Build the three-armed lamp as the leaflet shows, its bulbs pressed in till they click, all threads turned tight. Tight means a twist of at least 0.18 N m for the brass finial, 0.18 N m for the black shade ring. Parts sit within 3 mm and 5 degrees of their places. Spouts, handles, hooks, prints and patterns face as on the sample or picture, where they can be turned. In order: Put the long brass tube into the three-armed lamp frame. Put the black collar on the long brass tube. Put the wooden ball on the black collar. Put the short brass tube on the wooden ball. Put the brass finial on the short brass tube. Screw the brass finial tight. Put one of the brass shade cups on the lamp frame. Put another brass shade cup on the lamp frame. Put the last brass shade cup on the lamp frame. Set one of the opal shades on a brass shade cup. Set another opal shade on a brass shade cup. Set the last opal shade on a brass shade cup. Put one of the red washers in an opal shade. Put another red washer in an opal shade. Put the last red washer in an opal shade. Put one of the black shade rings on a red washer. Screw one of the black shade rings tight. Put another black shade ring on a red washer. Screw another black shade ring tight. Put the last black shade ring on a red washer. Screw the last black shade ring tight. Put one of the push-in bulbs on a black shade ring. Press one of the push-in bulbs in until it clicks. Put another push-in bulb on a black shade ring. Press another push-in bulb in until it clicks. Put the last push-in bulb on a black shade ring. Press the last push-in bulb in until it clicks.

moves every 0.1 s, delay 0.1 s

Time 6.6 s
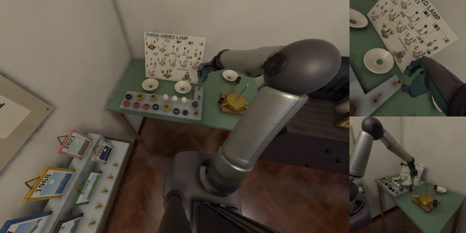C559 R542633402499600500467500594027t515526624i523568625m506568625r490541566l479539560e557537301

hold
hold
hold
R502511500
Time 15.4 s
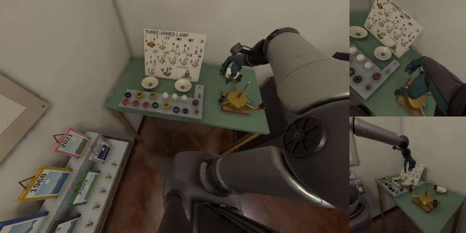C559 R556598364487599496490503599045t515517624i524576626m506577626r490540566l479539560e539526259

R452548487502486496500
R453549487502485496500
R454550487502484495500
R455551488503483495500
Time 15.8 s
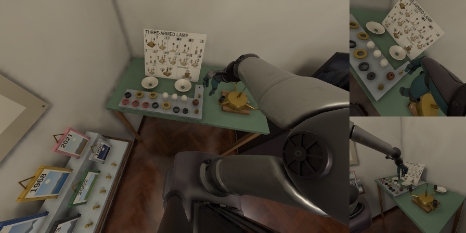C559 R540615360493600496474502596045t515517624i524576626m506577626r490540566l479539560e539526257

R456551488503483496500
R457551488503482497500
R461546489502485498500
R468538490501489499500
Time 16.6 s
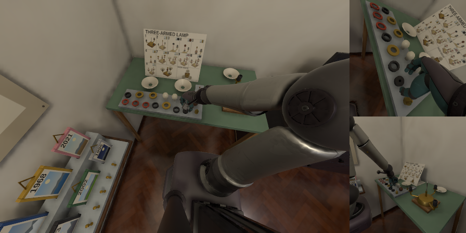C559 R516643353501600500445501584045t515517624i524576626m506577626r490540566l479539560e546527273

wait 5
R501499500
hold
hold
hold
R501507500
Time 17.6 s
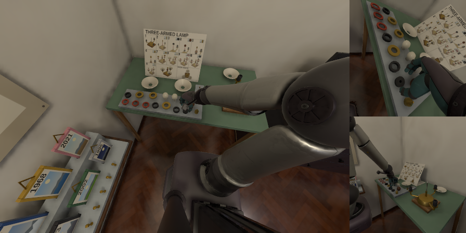C559 R515643353500600500445500584045t515517624i524576626m506577626r490540566l479539560e546527274

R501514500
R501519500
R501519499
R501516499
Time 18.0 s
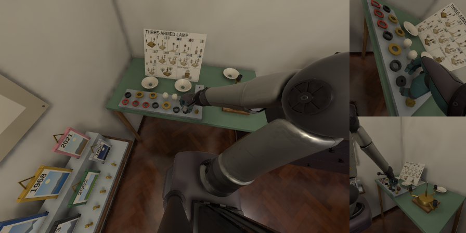C559 R515647354500600500445500584045t515517624i524576626m506577626r490540566l479539560e549528278

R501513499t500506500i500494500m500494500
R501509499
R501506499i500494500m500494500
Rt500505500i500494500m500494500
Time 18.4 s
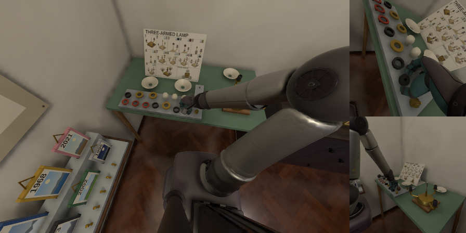C559 R515652354500600500445501584037t515520624i524572626m506573626r490540566l479539560e556530284

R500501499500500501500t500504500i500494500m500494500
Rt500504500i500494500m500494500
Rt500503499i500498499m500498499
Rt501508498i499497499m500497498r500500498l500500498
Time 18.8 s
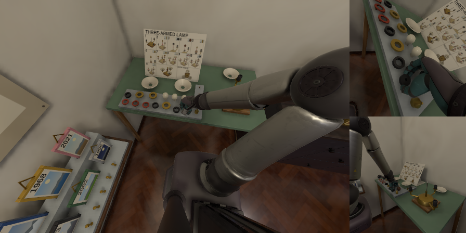C559 R515653354500600500445500584030t515522625i524567626m506567626r490540566l479539560e558531285

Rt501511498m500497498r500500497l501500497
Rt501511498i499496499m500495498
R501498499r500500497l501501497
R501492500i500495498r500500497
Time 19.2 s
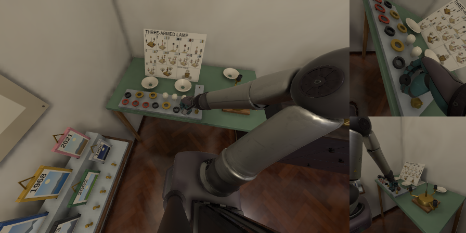C559 R515653353500600500445500584029t515524624i524567626m506568626r490540563l479539557e559531285

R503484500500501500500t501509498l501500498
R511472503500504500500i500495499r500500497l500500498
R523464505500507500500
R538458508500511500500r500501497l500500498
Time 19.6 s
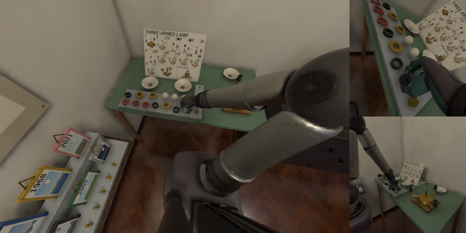C559 R516649354500600500446500584029t515524624i524567625m507568625r490540560l479540554e551528280

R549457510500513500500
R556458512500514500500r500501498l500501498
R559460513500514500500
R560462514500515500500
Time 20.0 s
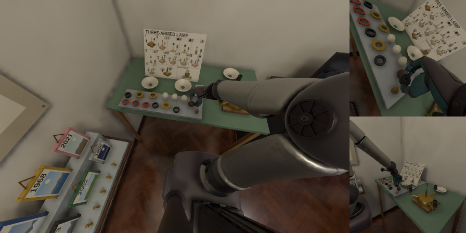C559 R531634358499600500458500591028t515524624i524567625m507568625r490541558l479540552e544526267

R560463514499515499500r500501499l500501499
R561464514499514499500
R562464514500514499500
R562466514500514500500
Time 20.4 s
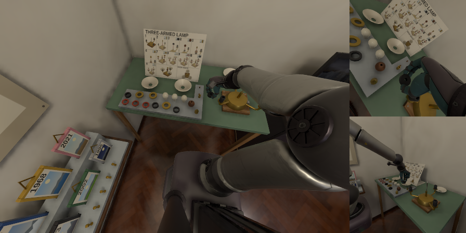C559 R551621363500600499474501597028t515524624i524567625m507568625r490542556l478541551e542526263

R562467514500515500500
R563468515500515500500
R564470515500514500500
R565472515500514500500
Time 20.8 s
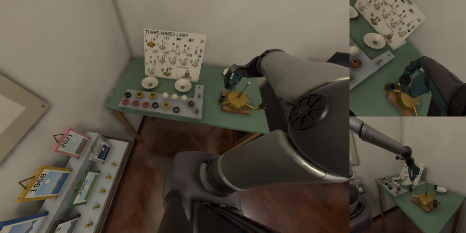C559 R572610368499600499491501600028t515524624i524567625m507568625r490542556l478541551e544526266

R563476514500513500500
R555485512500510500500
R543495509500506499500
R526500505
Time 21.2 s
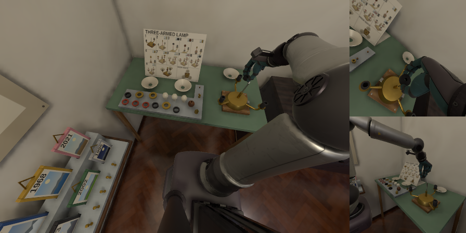C559 R593602373499600499507501600028t515524624i524567625m507568625r490542556l478541551e550527273

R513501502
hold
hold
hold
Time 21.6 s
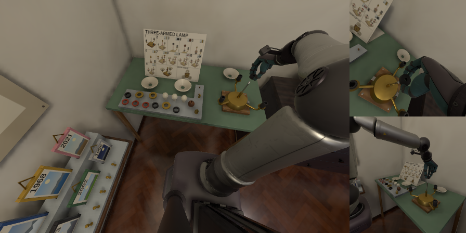C559 R600602375499600499509501600028t515524624i524567625m507568625r490542556l478541551e553528277

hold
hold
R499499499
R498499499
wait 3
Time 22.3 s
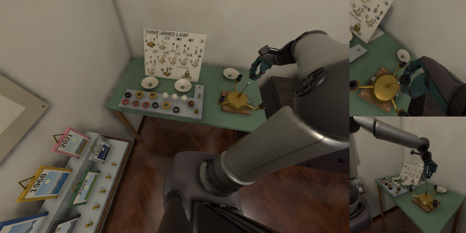C559 R600602375500600499509501600028t515524624i524567625m507568625r490542556l478541551e553528277

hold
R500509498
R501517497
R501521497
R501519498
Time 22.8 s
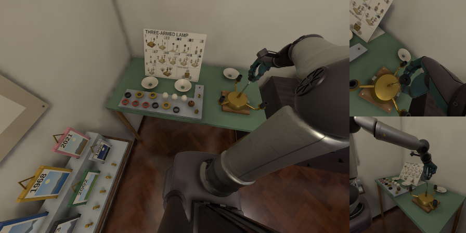C559 R600606375500600499509501600028t515524624i524567625m507568625r490542556l478541551e554528277

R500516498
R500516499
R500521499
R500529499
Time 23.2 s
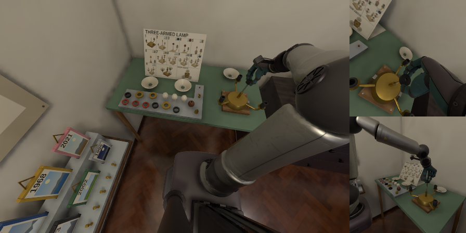C559 R600612374500600499509501600028t515524624i524567625m507568625r490542556l478541551e555528278

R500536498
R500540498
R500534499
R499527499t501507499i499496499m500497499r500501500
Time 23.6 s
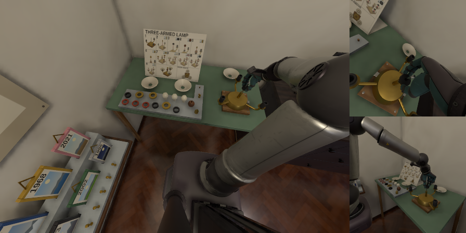C559 R600624374499600499509501600028t515524624i524567625m507568625r490542556l478541551e558530281

R500516499t500502500i500499500m500499500
R500509499t500499500i500501500m500501500r500499500
R500503499t500497500i500503500m500503500r500499500
Rt500495500i500505500m500505500
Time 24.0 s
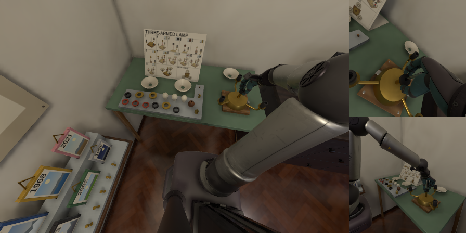C559 R600630374500600499509501600031t515522625i524568626m507569626r490542556l478541551e561531284

Rt500495500i500507500m500506500r500499504l500499503
Rt500499500
Ri499502500r500499507l501498506
Rl501499503
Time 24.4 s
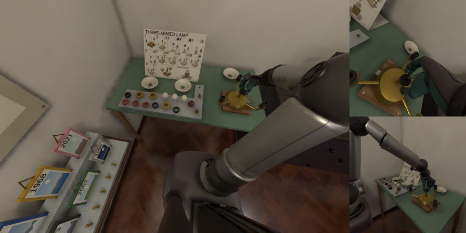C559 R600630374500600499509501600041t515518624i524575626m507575626r491541560l478540553e561531284

R500493499r500500504l500500502
R500480499l500500502
R498465499500499500500r500500502
R493453498500498500500
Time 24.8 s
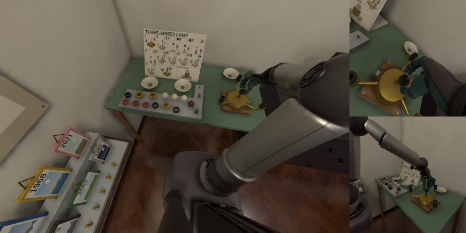C559 R600627374500600499509501600040t515519624i523574626m507575626r491541565l478540557e560531283

R480458497500494500500t500493500i500507500m500506500l500500502
R462476495500489500500
R447497494500484500500
R439510493500482501500
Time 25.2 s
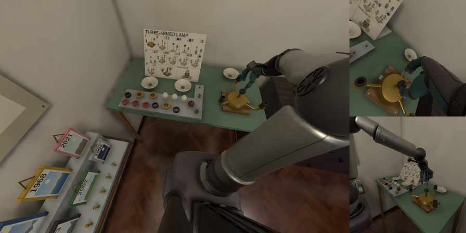C559 R592615374500600499501501600051t515514625i523580626m507580626r491540566l478539559e554528277

R437516494500482501500
R438520493500482500500
R439522493501482500500
R440523493501481500500
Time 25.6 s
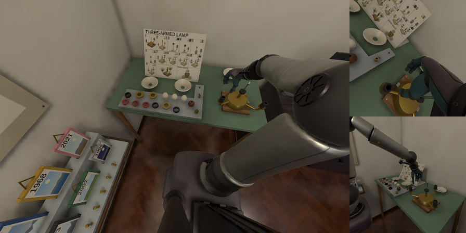C559 R571620371500600499479501598053t515512624i523581626m507581626r491540566l478539559e550527274

R440524493500481501500
R440526494500481500500
R441528494500482500500
R443530494501482500500
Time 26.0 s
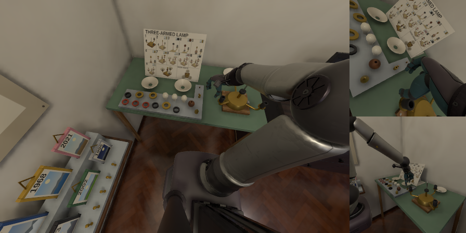C559 R550629370500600500458501591053t515512624i523581626m507581626r491540566l478539559e550527274

R451529494501485501500
R463528495500490501500
R476521496500495501500
R488512498500498500500
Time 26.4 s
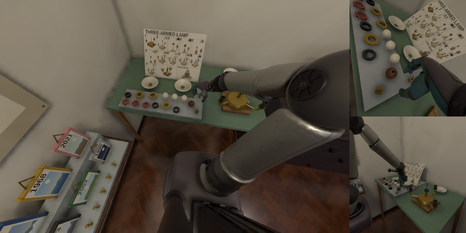C559 R534639368500600500444500583053t515512624i523581626m507581626r491540566l478539559e552528280

hold
hold
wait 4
R502499499
hold
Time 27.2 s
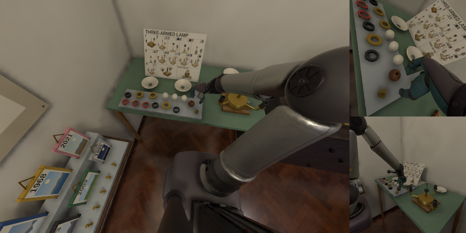C559 R532641368500600500443500582053t515512624i523581626m507581626r491540566l478539559e553529283

hold
hold
hold
R496498498500507500500
R493497497500514500500
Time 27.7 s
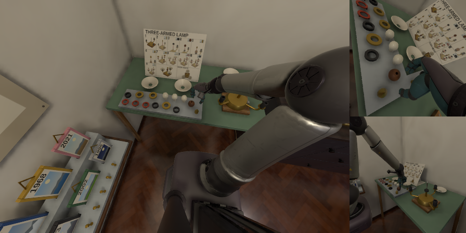C559 R532641368500600500443500582053t515512624i523581626m507581626r491540566l478539559e554529283

R489495496500520500500
R488495495500523500500
R488496495500523500500
R489497496501522500500
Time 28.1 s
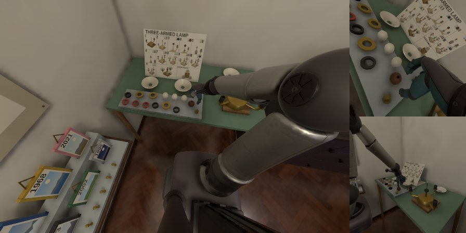C559 R529640367500600499464501593053t515512624i523581626m507581626r491540566l478539559e548528279

R490500496501520500500
R492503497501518500500e480499497
R494505497500515501500e482500500
R497504499e488501501
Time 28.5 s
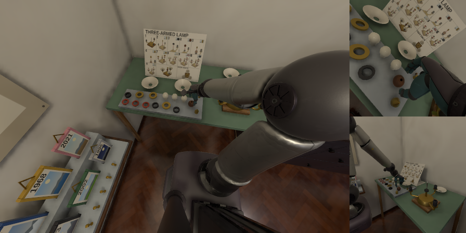C559 R526640366500600500486500599053t515512624i523581626m507581626r491540566l478539559e540527276

Re493501501
hold
hold
hold
R500506499
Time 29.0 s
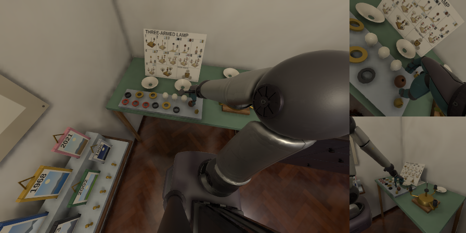C559 R525641366499600500491500600053t515512624i523581626m507581626r491540566l478539559e537527276

R499512499
R500516498500500499500
R500516499
R501516498
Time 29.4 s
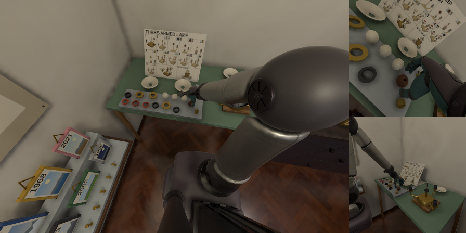C559 R525645365500600500491500600053t515512624i523581626m507581626r491540566l478539559e537527279

R501515499t500507500i500495500m500494500
R501512499
R500508499i500495500m500494500
Rt500505500i500495500m500494500
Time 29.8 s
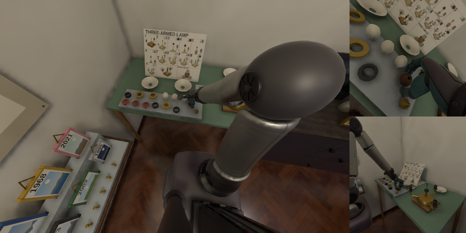C559 R525650365500600500491500600043t515518625i523577626m507576626r491540566l478539559e535529284

R501501499t500504500i500494500m500494500
Rt500504500i500494500m500494500
Rt500499500i500494500m500500499
Rt500504499i500499499m500498498
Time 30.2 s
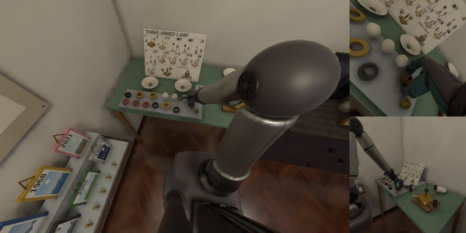C559 R525651365500600500491500600037t515519625i524571626m507571626r491540566l478539559e535529285

Rt500509498i500498499m499496498r499500498l501500498
R501495499t501512498m499495499r500500497
R501489499t500508499l501500497
R504480500i499497500m500495499r500500497
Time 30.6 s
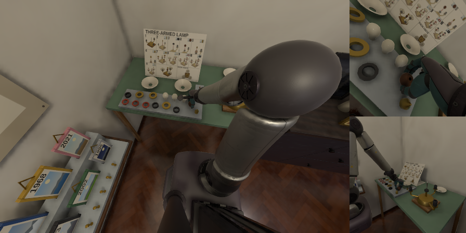C559 R525650365500600500491500600035t515521624i524571625m506572625r490540564l479539558e535529284

R509472500r500500497l500500498
R520465502500499500500l500500498
R533459503t500508499r500500497l500500498
R543456504l500501498
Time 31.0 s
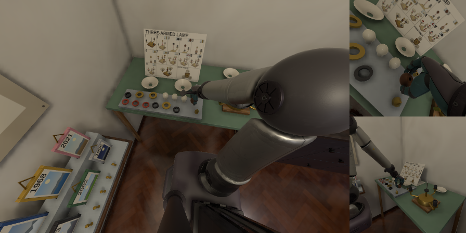C559 R529641366500600500491500600035t515521624i523570626m506571625r490540561l479540555e538527277

R549456505i500497499r500501497l500501498
R551457505t500509498l500501498
R553459505499501500500l500501498
R555460505499502499500r499501499
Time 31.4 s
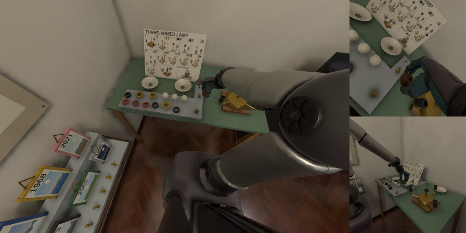C559 R545626368500600500491500600035t515521624i524570625m506571625r491541558l478541552e542526268

R556462505499503499500r499501499l500501499
R557463506500504499500m500495499
R557464506500505500500r500501499
R558466506500506500500t500510498
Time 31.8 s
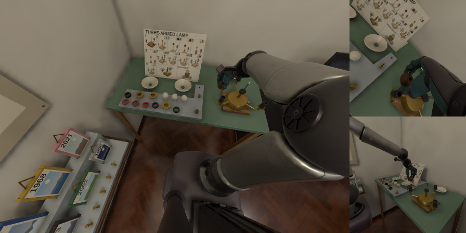C559 R564613370501600499494501600035t515521624i524570625m506571625r490542557l478542551e543526266

R559468506499506500500i499496499m500494498r500501499
R560471506499507499500
R561475506499508499500
R557483505500508499500
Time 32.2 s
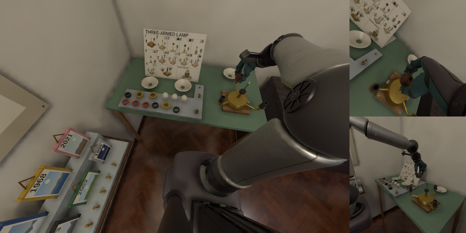C559 R584602373501600498502502600034t515521624i523570625m506571625r490543556l478542551e545526271

R548492504500506500500
R533499503500504500500
hold
R507500500
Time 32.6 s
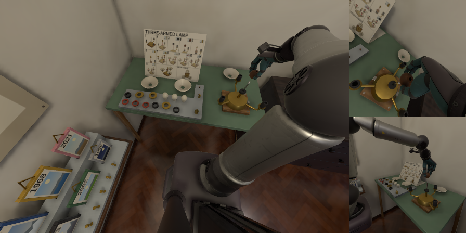C559 R599600374501600497509503600034t515521624i523570625m506571625r490543556l478542551e549528277

R501499499
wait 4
R499499499
hold
hold
hold
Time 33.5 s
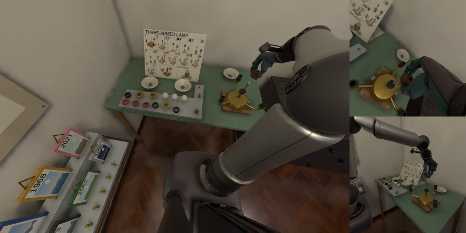C559 R600600375501600497509502600034t515521624i523570625m506571625r490543556l478542551e550528278

R499509499499500499500
R498517499497500499500
R498522499497500499500
R499519499498500499500
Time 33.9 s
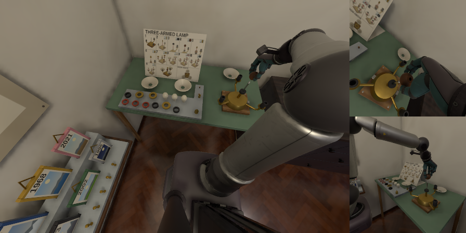C559 R599603375502600495509504600034t515521624i523570625m506571625r490543556l478542551e550528279

R500516498
R500515498
R500517499
R500522499
